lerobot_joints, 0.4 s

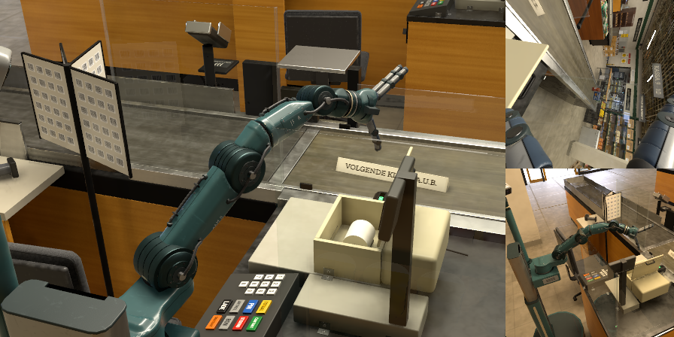R joints 5 26 44 34 -17 33 16, 715 -350 1343, 72 -60 -34, 28 -19 94, 106, tips 0 -94 99, 10 93 101, -10 93 101. Torso joints 780. Camera -798 -647 2042, 80 35 -48, 37 -93 -6
{"j1.pos": 4.6, "j2.pos": 25.5, "j3.pos": 44.3, "j4.pos": 34.3, "j5.pos": -17.0, "j6.pos": 32.7, "j7.pos": 15.9, "grip.pos": 100, "thumb_x.pos": 0.0, "thumb_y.pos": -93.6, "thumb_z.pos": 99.0, "index_x.pos": 9.7, "index_y.pos": 93.0, "index_z.pos": 101.4, "middle_x.pos": -9.7, "middle_y.pos": 93.1, "middle_z.pos": 101.3, "t1.pos": 780.0}

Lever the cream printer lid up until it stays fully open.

{"j1.pos": 3.5, "j2.pos": 25.8, "j3.pos": 42.9, "j4.pos": 34.9, "j5.pos": -18.0, "j6.pos": 35.5, "j7.pos": 16.6, "grip.pos": 100, "thumb_x.pos": 0.0, "thumb_y.pos": -94.5, "thumb_z.pos": 99.1, "index_x.pos": 9.7, "index_y.pos": 93.8, "index_z.pos": 100.9, "middle_x.pos": -9.7, "middle_y.pos": 93.7, "middle_z.pos": 100.9, "t1.pos": 780.0}
